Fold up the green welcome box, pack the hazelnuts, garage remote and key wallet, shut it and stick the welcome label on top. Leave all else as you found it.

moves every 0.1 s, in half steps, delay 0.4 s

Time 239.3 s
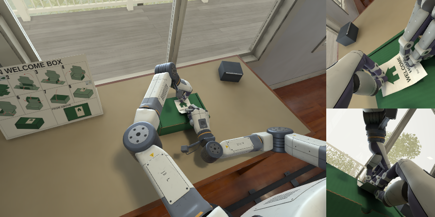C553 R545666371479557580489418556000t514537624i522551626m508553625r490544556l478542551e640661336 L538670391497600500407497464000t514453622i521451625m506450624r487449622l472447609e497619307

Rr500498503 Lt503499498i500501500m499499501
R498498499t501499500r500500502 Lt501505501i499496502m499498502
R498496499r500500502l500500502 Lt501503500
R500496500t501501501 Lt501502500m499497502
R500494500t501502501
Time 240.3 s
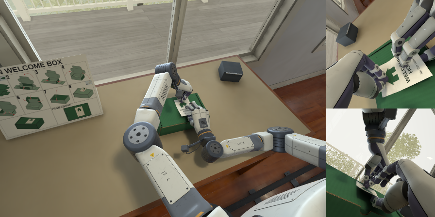C553 R545664371479557580489418556027t515523625i523564625m506565625r490541566l478539560e640660337 L539670391497600499407497464000t513458621i522453625m503451624r487449622l472447609e497619307

R505502482t500502500e503500499
R513504473t499503500e508504497 Lt501501500
R519502467e513506494
R531500469498498499500 L498512495i502495502
R543496482498494499500 L501512487e486500491
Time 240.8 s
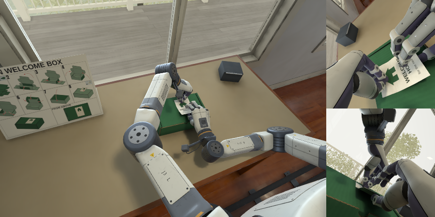C553 R545663370479557579489418556023t516527625i523564625m506565625r490541566l478539560e640661337 L539670391497600499407497464000t513458622i522453625m503452624r487449622l472447609e497619307

R556492500499492497500 L503514475e478502485
R564488512499488497500 L508514467m500497502
R569486520497488497500 L509514461
R571486523497486497500e598460518 L511516461
R566486528497488497500e592454516 L509516461i501496501m500498501
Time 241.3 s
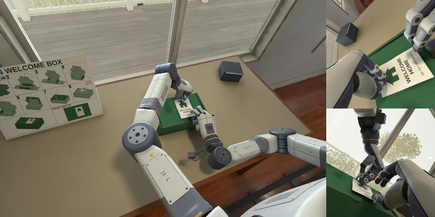C553 R553663364477558579487418556020t515529625i523564625m506565625r490541566l478539560e649661337 L539670390497600500407497464000t513458621i523452625m503451624r487449622l472447609e495618306

R564484535497490497500e589450513 L510518457
R560484540495492496500e583450508 L511518455
R558484544495492496500e580446505 L511518455
R556484543494494498500e575446499 L510516457m500498502
R554484542496494499500e569446494 L510516457
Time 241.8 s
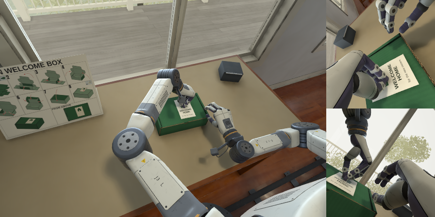C553 R569660369471560575479420556020t515529625i523564625m506565625r490541566l478539560e672651341 L541670382497600500407497463000t513459621i523453625m503451625r487449622l472447609e488620301

R544486536496494499500 L508516462
R532490527 L504516472
R518494515498498499500 L503508482
L500494489
L500486494
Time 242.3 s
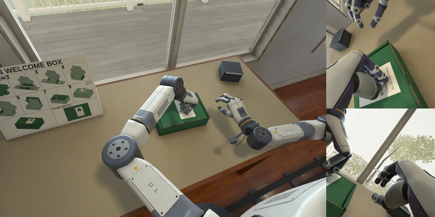C553 R583656379468563570474423558020t515529625i523564625m506565625r490541566l478539560e690638340 L544671372497600500407497463000t513460622i523453624m504452624r487449622l472447609e483621295

L501480498m500499501
R500500500 L500484500
Lt501499499m500501499
Lt501499500i500497501
hold
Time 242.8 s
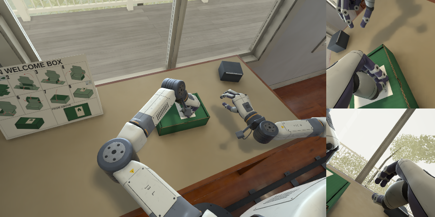C553 R587655381467564569472423558020t515529625i523564625m506565625r490541566l478539560e693636340 L545669369497600499407496464000t513459622i523452625m503450626r487449622l472447609e481620294

Lt501499500
Rt500494500i500506500m500505500 L500498500t501499500
Rt500482500i500518500m500517500 L500480500t501507501i502492502m500493501r499492501l498493501
R499500502t500482500i500518500m500517500 L494460498t500522502i502478503m500483501r499482501l498479502
R504496506498500499500 L471450493501496496500t500531502i501472502m501469501r500470500l499475501e475472482
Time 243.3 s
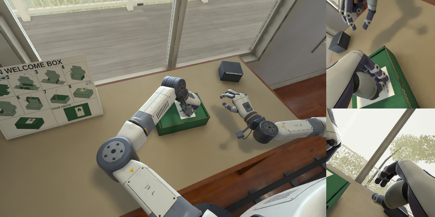C553 R587655382467564569472423558020t515529625i523564625m506565625r490541566l478539560e693636340 L545667369497600499407496464000t513459622i523450626m503450625r487449622l472447609e481619294

R511490511496498499500 L439454485503492493500i501473500m501475500r501478499l500480500
R515486517494498498500 L409464480505488491500t501514500i499481498m501483499l501489499
R517484522493498497500 L392474476506484490500i498488497m500494499r500494499l502492498
R519484524493498497500 L383480475506484490500i497496497
R520484525493498495500 L382482474504484489500r500497500
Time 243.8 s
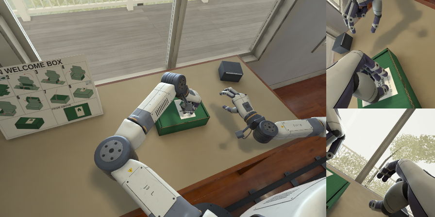C553 R587654382467565569472424559056t515512625i523583626m506582625r490541566l478539560e694634340 L542660369498600499407498462037t514482624i524431629m504428626r487427623l470425611e477615291

R521482523493498495500 L383482475504484489500e461492427
R521482523493498497500 L382480474504482489500t500499501i499501500
R519484522493498497500 L385480475506484490500
R517486522493498497500 L395484477505486491500
R514488518 L421488483505488493500
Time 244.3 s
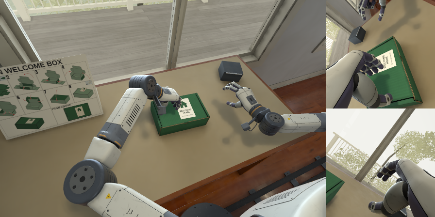C553 R592651387468570564469428562057t515510625i523583626m506583625r490541566l478539560e699627339 L515654363507600505413508451059t515490624i522417626m504417625r487417622l473415609e465615272

R509492510496500499500 L449492489501492496500
R505498504 L476496495
hold
L500500500500500500500
L500500500
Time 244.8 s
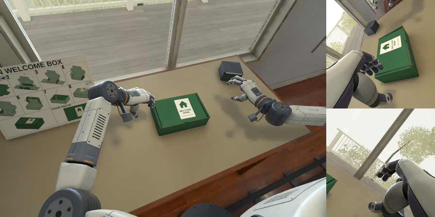C553 R596647392469574560466432566057t515510625i523583626m506583625r490541566l478539560e703622338 L491650357514599511421517441057t515490625i521417626m504417625r488417622l473415609e461614260

R500500500
hold
hold
hold
hold
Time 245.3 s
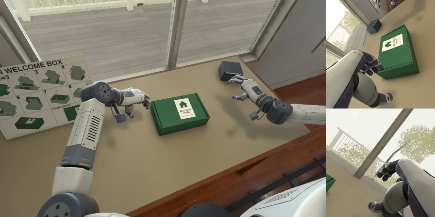C553 R596647392469574559466433566057t515510625i523583626m506583625r490541566l478539560e703622338 L489649357514598511422517440057t515489625i521417626m504417625r488417622l473415609e461614260

hold
hold
hold
hold
hold
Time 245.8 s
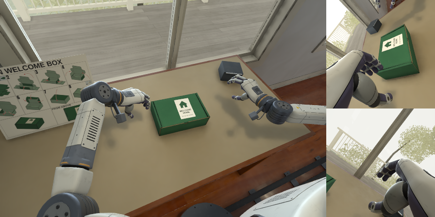C553 R596647393469574559466433566057t515510625i523583626m506583625r490541566l478539560e703622338 L489649357514598510422517440057t515489625i521417626m504417625r488417622l473415609e461614260

done
